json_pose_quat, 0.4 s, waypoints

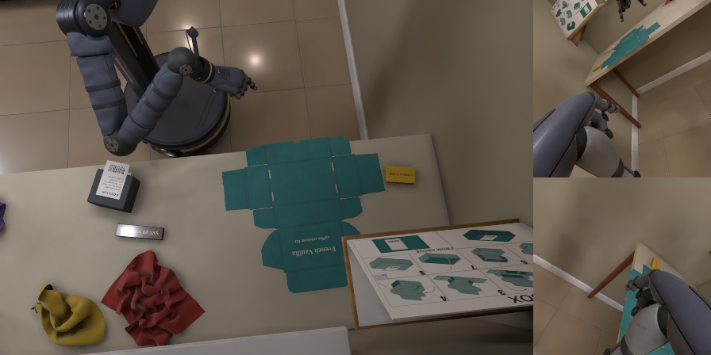R 458 -200 193, 9 3 -100, 94 34 9, 72, tips 15 -12 123, 16 105 124, 6 44 74, -10 40 66, -21 39 60. L 269 341 133, 17 -20 -96, -62 74 -26, 72, tips 15 12 123, 16 -106 124, 6 -44 74, -10 -40 66, -21 -39 59. Base. Camera 720 -690 1279, -8 23 -97, 95 32 0
{"right": {"position": [0.458, -0.200, 0.193], "rotation": [0.027, 0.573, 0.818, 0.037], "gripper": 0.072, "thumb": [0.015, -0.012, 0.123], "index": [0.016, 0.105, 0.124], "middle": [0.006, 0.044, 0.074], "ring": [-0.010, 0.040, 0.066], "little": [-0.021, 0.039, 0.060]}, "left": {"position": [0.269, 0.341, 0.133], "rotation": [0.047, -0.339, 0.931, -0.124], "gripper": 0.072, "thumb": [0.015, 0.012, 0.123], "index": [0.016, -0.106, 0.124], "middle": [0.006, -0.044, 0.074], "ring": [-0.010, -0.040, 0.066], "little": [-0.021, -0.039, 0.059]}, "base": [0.000, 0.000, 0.000]}

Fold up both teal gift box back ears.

{"right": {"position": [0.460, -0.200, 0.192], "rotation": [0.026, 0.573, 0.818, 0.036], "index": [0.016, 0.106, 0.124]}, "left": {"position": [0.270, 0.341, 0.132], "rotation": [0.046, -0.339, 0.932, -0.124]}, "base": [0.098, 0.000, 0.001]}
